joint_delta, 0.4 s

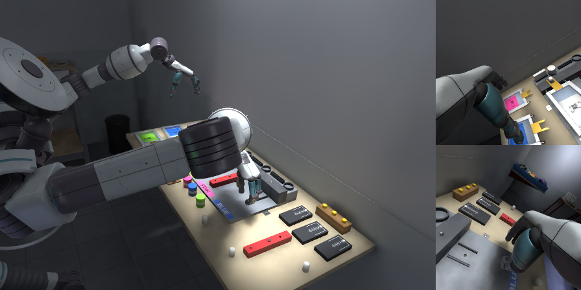R joints 150 31 -123 97 91 -102 150, 761 -223 945, 1 -1 -100, -4 -100 1, 44, tips 22 26 153, 29 90 155, 6 90 154. L joints 126 63 -68 91 74 -81 27, 824 433 1123, 1 0 -100, -100 0 -1, 119, tips 22 14 152, 30 -130 154, 6 -130 154. Torso joints 336. Base. Camera 189 -933 1616, 47 75 -46, 86 -51 4

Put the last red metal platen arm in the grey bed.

R530603466552452508455499t500500500i500500500m500500500 L501500500500500499500500
